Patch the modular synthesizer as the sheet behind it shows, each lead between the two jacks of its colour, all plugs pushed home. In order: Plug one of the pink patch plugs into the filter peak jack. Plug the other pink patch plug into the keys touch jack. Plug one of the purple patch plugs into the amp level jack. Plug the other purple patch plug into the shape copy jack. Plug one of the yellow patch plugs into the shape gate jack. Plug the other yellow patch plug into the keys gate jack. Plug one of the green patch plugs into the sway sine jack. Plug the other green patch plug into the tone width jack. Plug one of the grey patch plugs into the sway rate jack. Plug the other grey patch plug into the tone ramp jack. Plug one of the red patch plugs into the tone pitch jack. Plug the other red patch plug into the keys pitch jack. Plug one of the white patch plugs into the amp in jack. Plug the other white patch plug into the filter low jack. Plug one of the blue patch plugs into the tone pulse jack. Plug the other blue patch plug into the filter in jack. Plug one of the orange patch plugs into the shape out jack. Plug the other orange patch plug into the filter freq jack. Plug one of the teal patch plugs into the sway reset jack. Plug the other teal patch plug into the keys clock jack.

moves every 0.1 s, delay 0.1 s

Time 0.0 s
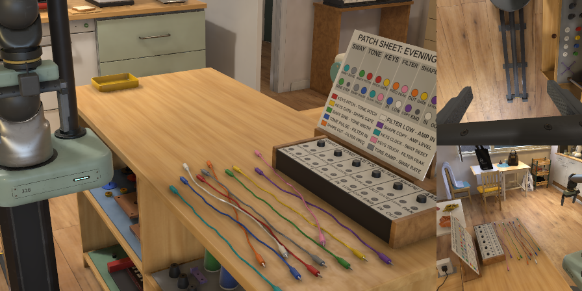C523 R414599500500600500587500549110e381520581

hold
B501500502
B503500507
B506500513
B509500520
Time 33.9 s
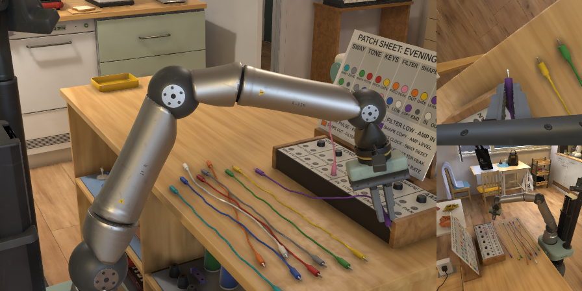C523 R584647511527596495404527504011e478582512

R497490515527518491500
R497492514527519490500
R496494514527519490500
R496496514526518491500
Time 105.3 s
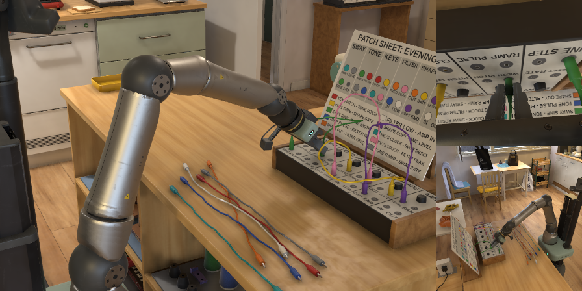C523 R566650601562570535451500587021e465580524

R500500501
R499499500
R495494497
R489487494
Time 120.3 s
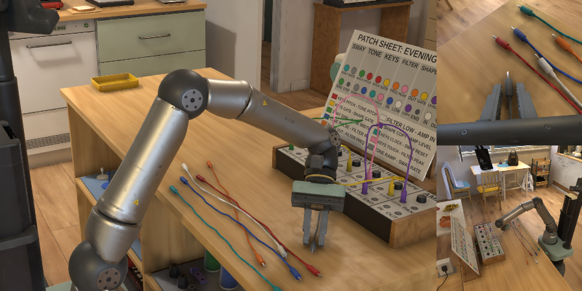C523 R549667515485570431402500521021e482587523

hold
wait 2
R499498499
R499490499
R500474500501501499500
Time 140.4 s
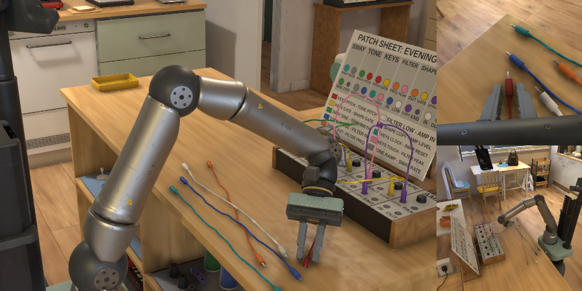C523 R544667501480570432404500528021e479583517

hold
hold
R499498500
R499490500
R500476500
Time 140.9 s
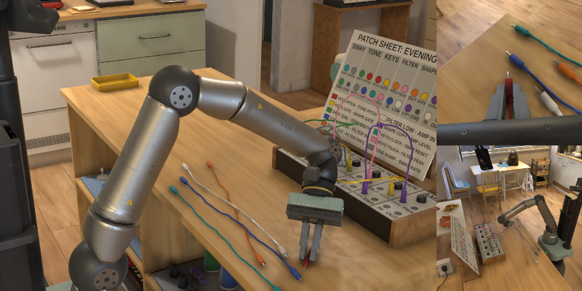C523 R544666501480571432404500528010e479583517

R501462501502501499500
R502453506505503496500
R504448513510505491500
R505449522514507488500
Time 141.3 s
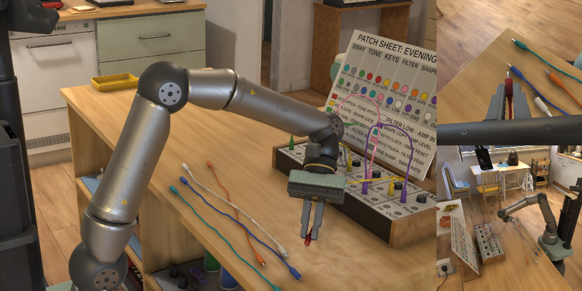C523 R544651502481574436405501530010e473580514

R506454531517508487500
R508464541518509486500
R509472547519510485500
R509477550519510484500
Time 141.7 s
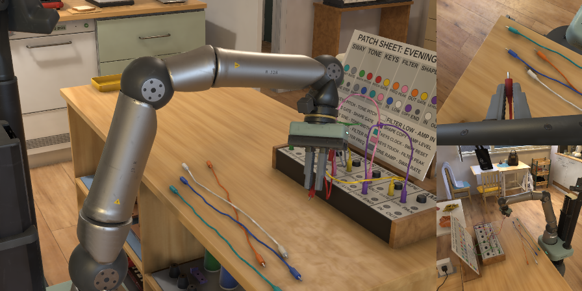C523 R547631515491590458410511543010e467578511

R509479552520510484500
R509481553520509484500
R509482552520509484500
R508482553521510483500
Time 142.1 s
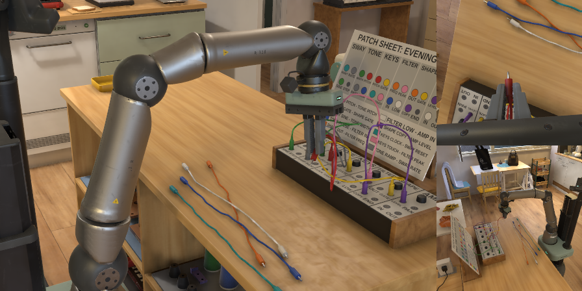C523 R550622538509599486421516560010e463577510

R508483553521510483500
R507487553520510483500
R507496553520510483500
R506511545520510483500
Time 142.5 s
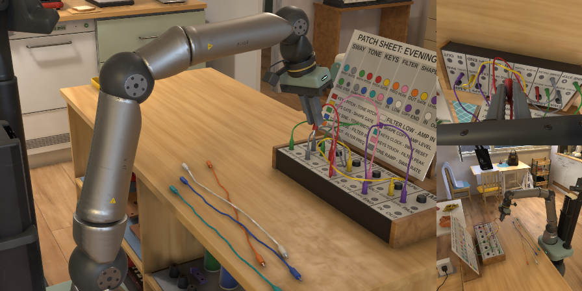C523 R554614561533594512436513575010e457575509

R505532531520509484500
R504548518517507486500
R505556509512506489500
R515552509508504494500
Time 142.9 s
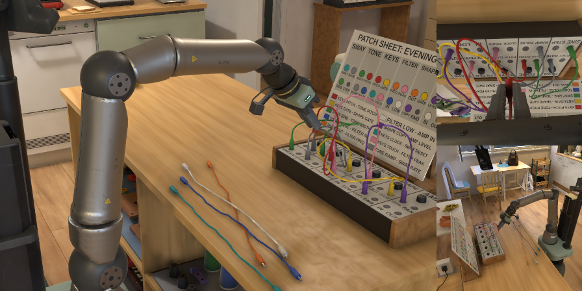C523 R556626575556577531449503586010e450574505

R529539516
R535525518
R529513516
R522507511
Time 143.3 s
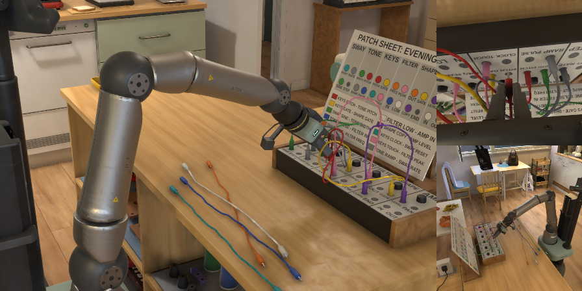C523 R567643582561572534452499588010e459576512

R517505509500500499500
R511503505
hold
R501500500
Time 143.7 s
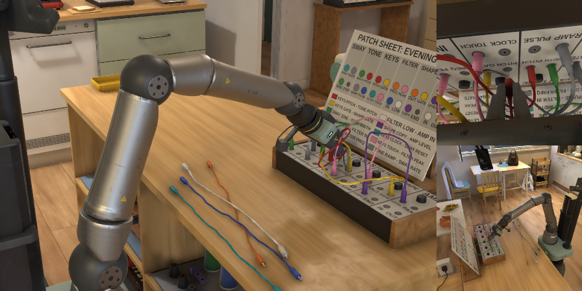C523 R574645586561571534452500588010e466579517

hold
hold
hold
hold
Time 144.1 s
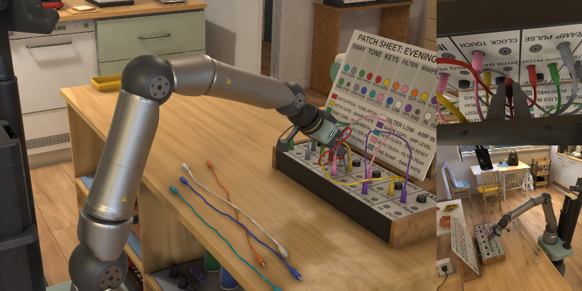C523 R574645586561571534452500588010e466579517

R500502501
R500505501
R501506500
R501505500
R500505500
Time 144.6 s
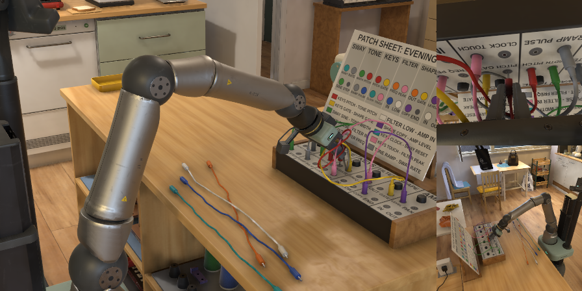C523 R575646586562571534452500588010e466579518

R500506500
hold
R500504500
hold
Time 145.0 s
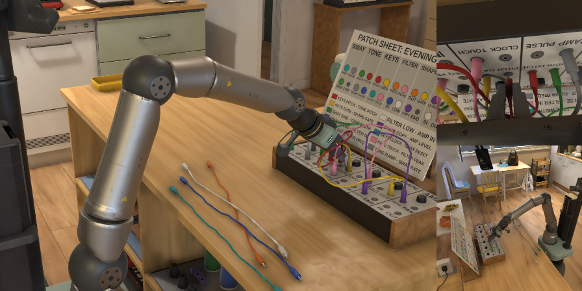C523 R575647586562571534452500588010e467579518

hold
hold
hold
hold
R500506500
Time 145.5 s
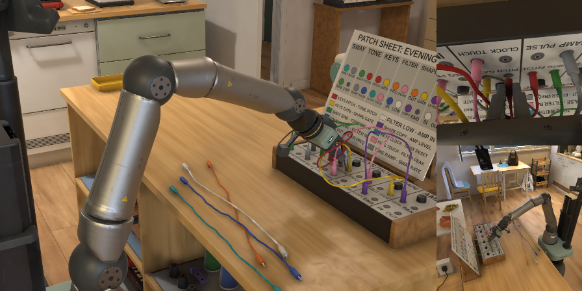C523 R575648586562571534452500588010e467579518

R500511500
R500514500
R500515500
R500513501
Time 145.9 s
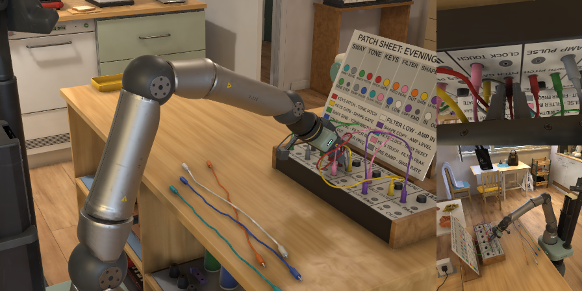C523 R574650586563570535452500588010e467579518

hold
hold
hold
hold
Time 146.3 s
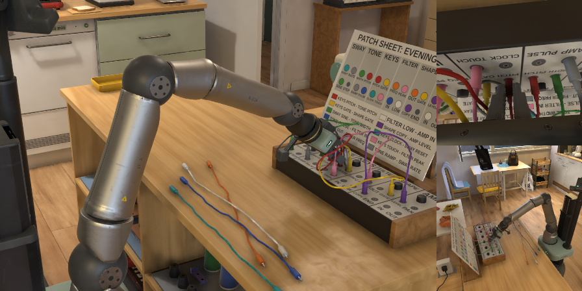C523 R574650586563569535452500588010e467579518

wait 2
R500506500
R500502500499500503510
R500502501499500502508
R501500501
hold
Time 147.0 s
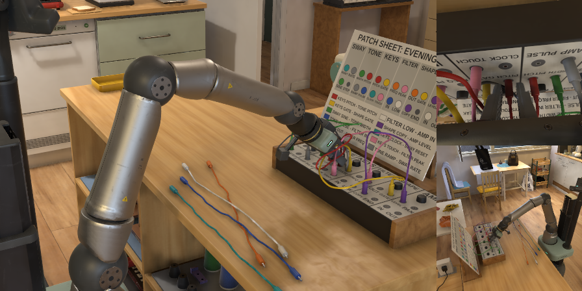C523 R574650586562571534452500588019e467579518

R500499499
R495495497
R489488494
R482478490
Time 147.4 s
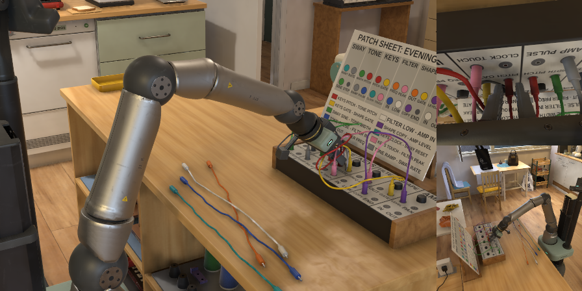C523 R574649586562571534452500588018e466579518

R475471485500499500500
R466466477498498501500
R463467471494496503500
R468478471486491506500
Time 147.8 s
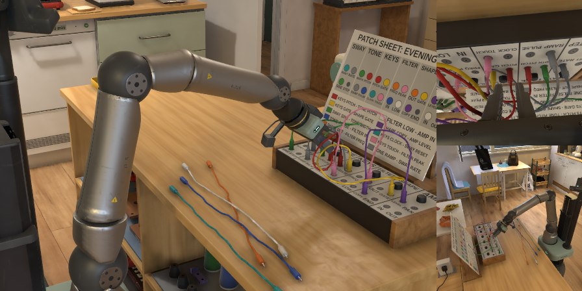C523 R563637579561572534451501587018e454575509

R476491473478485510500
R483502475474483511500
R485507475474483511500
R486510475474483512500
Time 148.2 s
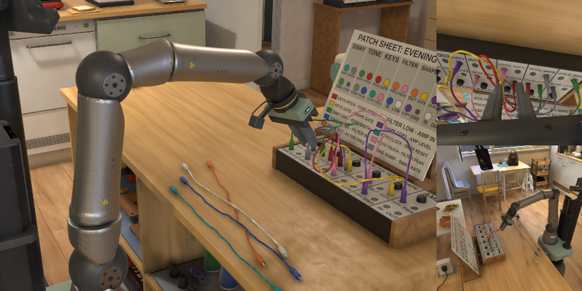C523 R551631566546586522434517573018e449573504

R486511474474482512503
R485512474474482511500
R484512473474483511500
R484512473473483511500
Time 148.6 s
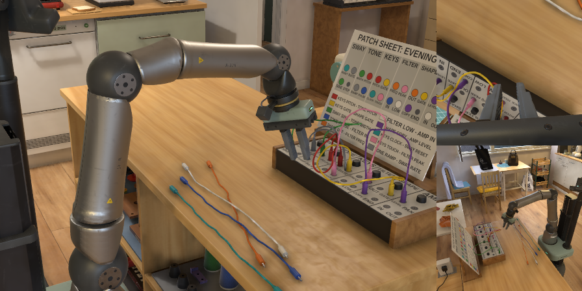C523 R545636555529596496414528544021e453574507

R484513473473482511500
R483514473474482511500
R482513472474483511500
R483515471474483511500
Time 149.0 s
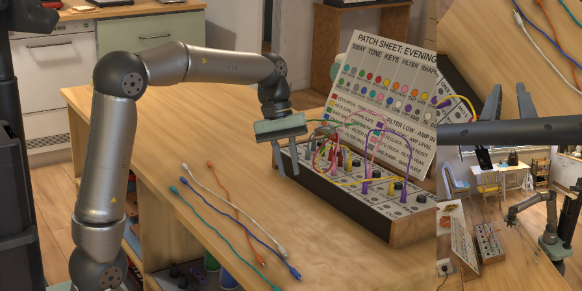C523 R538640545520593469404525513021e455575510

R484517470475484511500
R485521470478485509500
R488525471482488507500
R493523478489493504500
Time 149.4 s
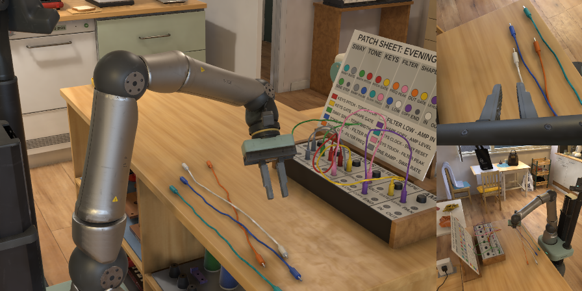C523 R530649530518576438403506478021e454575510

R498518487496498502500
R499509494
hold
R500500500
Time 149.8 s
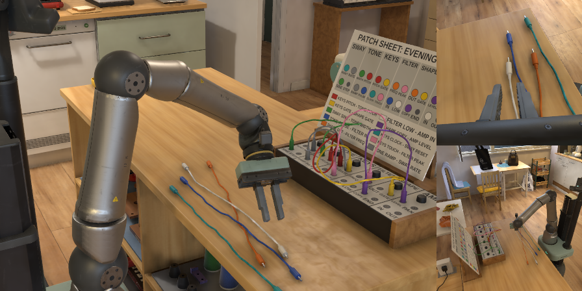C523 R529657523519571432404500472021e455575511

hold
R500500500500500500495
R501503497
R502506493500500500497
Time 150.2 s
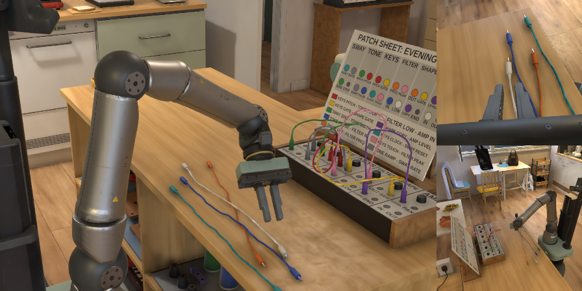C523 R529657523519571432404500472016e455575511

R504511487
R504515484
R503516486
R503513490
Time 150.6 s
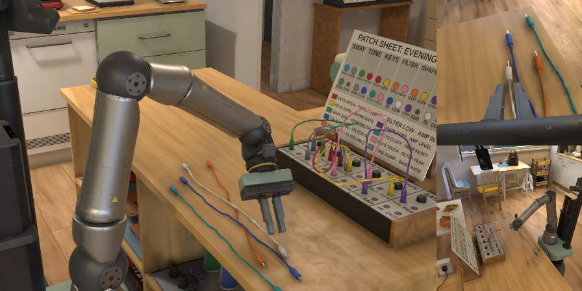C523 R530662517519571432404499472013e456575511

R502511494
R501508497
R500505499
hold
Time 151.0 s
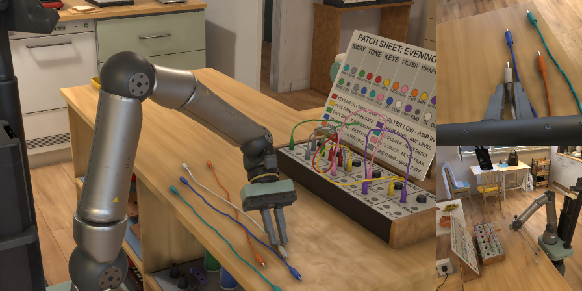C523 R531666515519571432404500472013e458575511

hold
hold
R500500500500500500505
hold
hold
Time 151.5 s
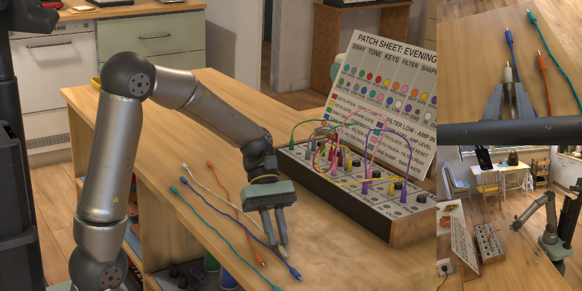C523 R531667515519571432404500472018e458575511

hold
R500500499
R501500497
R502500494
R503500490
R503500489
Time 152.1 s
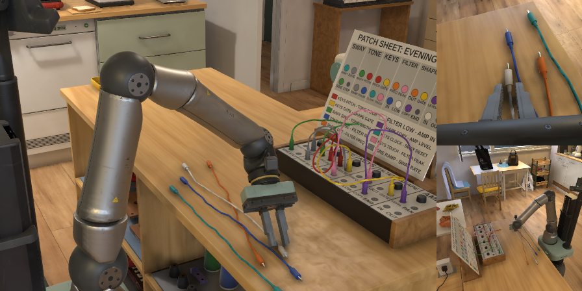C523 R531667514519571432404500472018e458575511

R502500491
R501500495
R500501498
R500502500
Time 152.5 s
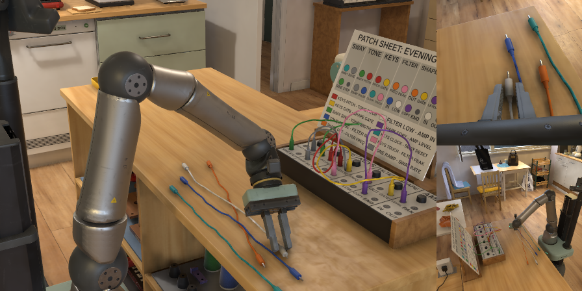C523 R532666510519571432404500472018e457575510

hold
hold
R500502500500500500482
hold
hold
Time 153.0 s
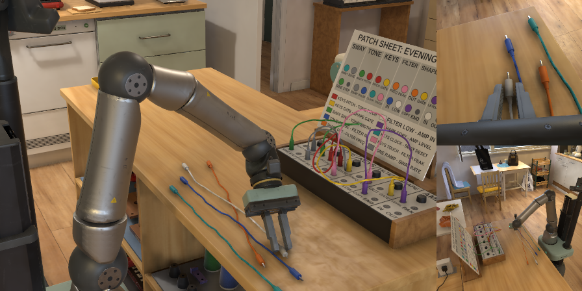C523 R532667510520570432404500472011e457575510

hold
R500497501
R501489501
R504478502503502499500
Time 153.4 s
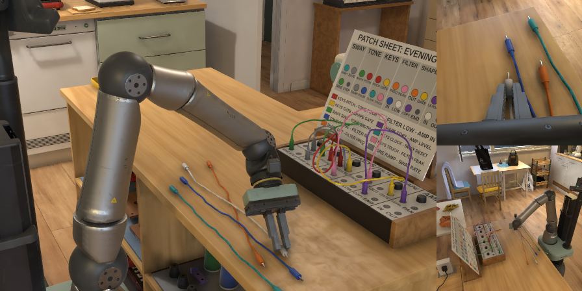C523 R532666510519571432404500472010e457575510

R509468504509506497500
R514466505515510494500
R517470506520514491500
R521476508524516490500
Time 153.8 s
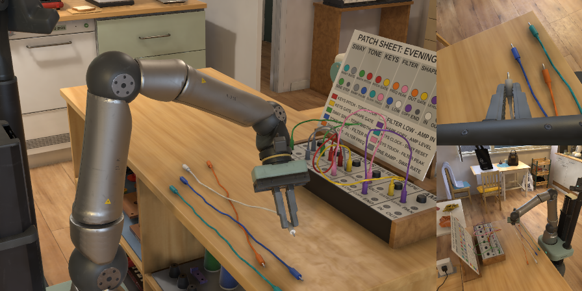C523 R537652512517580443402510484010e453574506

R523480509525517489500
R525485509525517489500
R526488509525517489500
R526491508526517489500
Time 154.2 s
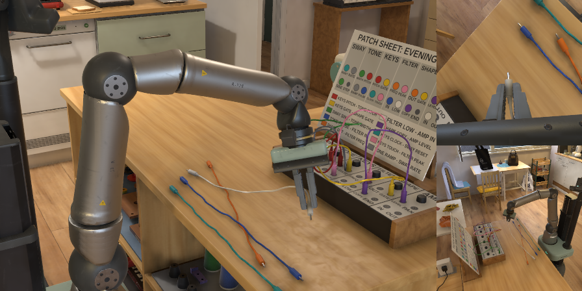C523 R547644516520594471405525517010e452574503

R525493508526517489500
R525495507525517489500
R525496508525517489500
R524497507526517489500
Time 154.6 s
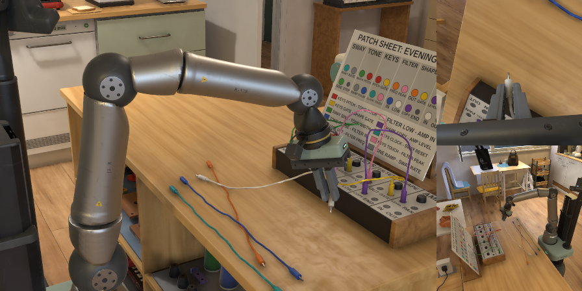C523 R559641520532595502418526551010e452574501

R523498506526517489500
R523499507526517489500
R523500508525517489500
R527503510522515490500
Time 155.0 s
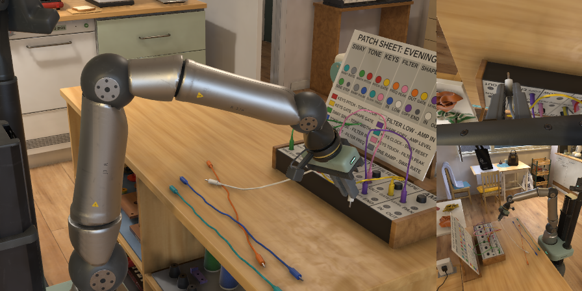C523 R569640523550582527439512578011e451574500

R536507515516511493500
R537509519509506496500
R531509517
R522508513
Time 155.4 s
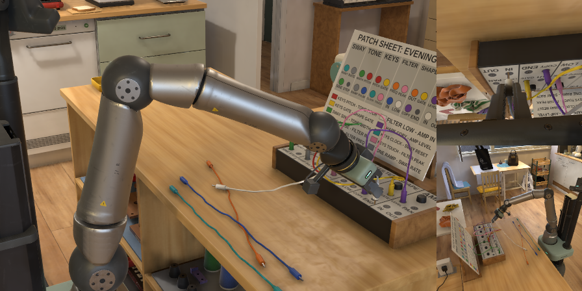C523 R584643529561571534451500587010e460575502

R517507511500500500500
R510504507
R504502503
hold
